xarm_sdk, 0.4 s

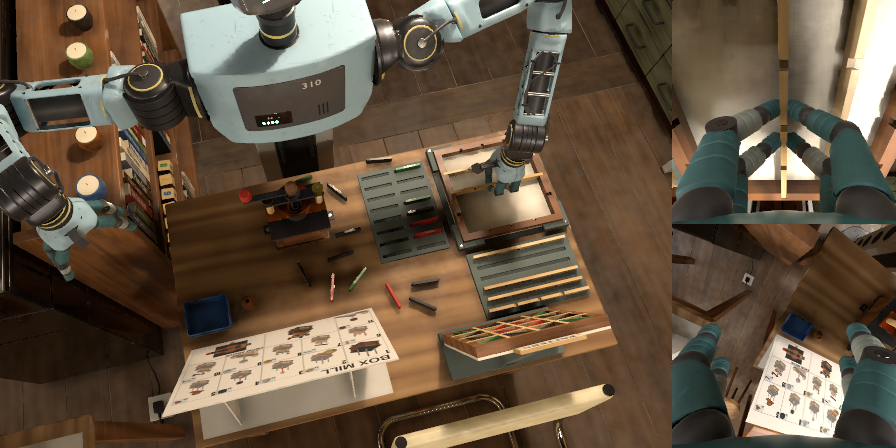R 285 -393 353, 0 0 -100, -50 87 0, 112, tips 19 -66 131, 19 66 131, -19 66 131, -19 -66 131. L 217 456 26, 0 -1 -100, -100 2 0, 0, tips 19 8 130, 19 -8 130, -19 -8 131, -19 8 131. Base. Camera 686 -37 1232, -35 6 -93, 23 97 -2
right.set_servo_cartesian([285.0, -393.2, 353.5, -180.0, 0.0, -150.2])
right.set_gripper_position(850)
right.move_thumb(18.6, -65.9, 131.1)
right.move_index(18.6, 65.7, 131.2)
right.move_middle(-18.6, 65.7, 131.2)
right.move_ring(-18.6, -65.7, 131.2)
left.set_servo_cartesian([217.4, 455.6, 25.6, -179.9, -0.3, -90.9])
left.set_gripper_position(0)
left.move_thumb(18.7, 7.7, 129.8)
left.move_index(18.6, -8.2, 130.4)
left.move_middle(-18.6, -8.0, 130.7)
left.move_ring(-18.6, 8.0, 130.7)
base.move(0.0, 0.0, 0.0)

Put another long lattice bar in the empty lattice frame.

right.set_servo_cartesian([285.5, -393.4, 353.3, -180.0, 0.0, -150.2])
left.set_servo_cartesian([217.1, 455.5, 21.2, -179.8, 0.1, -90.6])
left.move_thumb(18.7, -18.3, 114.8)
left.move_index(18.6, 32.8, 94.2)
left.move_middle(-18.6, 32.9, 93.3)
left.move_ring(-18.6, -33.0, 93.7)
base.move(-0.1, 0.1, 0.0)
